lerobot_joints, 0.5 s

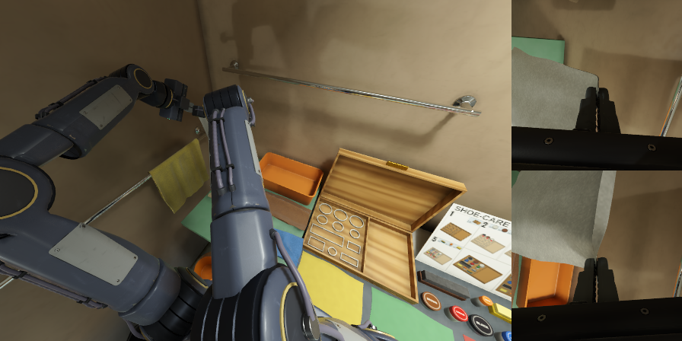R joints -91 61 -79 64 27 52 -72, 507 187 456, 78 15 -61, 60 11 79, 3. L joints 68 9 62 77 -8 47 -115, 562 388 457, 78 -12 -62, 61 -10 79, 2. Torso joints 580. Base. Head 15 45. Camera 50 24 736, 68 18 -71, 26 -97 0
{"right_j1.pos": -90.6, "right_j2.pos": 61.3, "right_j3.pos": -79.3, "right_j4.pos": 64.5, "right_j5.pos": 26.8, "right_j6.pos": 52.0, "right_j7.pos": -71.7, "right_grip.pos": 2, "left_j1.pos": 67.6, "left_j2.pos": 9.2, "left_j3.pos": 62.1, "left_j4.pos": 77.4, "left_j5.pos": -8.4, "left_j6.pos": 46.6, "left_j7.pos": -115.4, "left_grip.pos": 2, "t1.pos": 580.2, "forward.pos": 0.0, "left.pos": 0.0, "turn_left.pos": 0.0, "pan.pos": 14.9, "tilt.pos": 45.1}

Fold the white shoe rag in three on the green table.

{"right_j1.pos": -90.6, "right_j2.pos": 61.3, "right_j3.pos": -79.3, "right_j4.pos": 64.4, "right_j5.pos": 26.8, "right_j6.pos": 52.1, "right_j7.pos": -71.7, "right_grip.pos": 3, "left_j1.pos": 67.5, "left_j2.pos": 9.2, "left_j3.pos": 62.0, "left_j4.pos": 77.4, "left_j5.pos": -8.5, "left_j6.pos": 46.7, "left_j7.pos": -115.3, "left_grip.pos": 2, "t1.pos": 580.2, "forward.pos": -0.2, "left.pos": 0.0, "turn_left.pos": 0.0, "pan.pos": 15.1, "tilt.pos": 45.0}
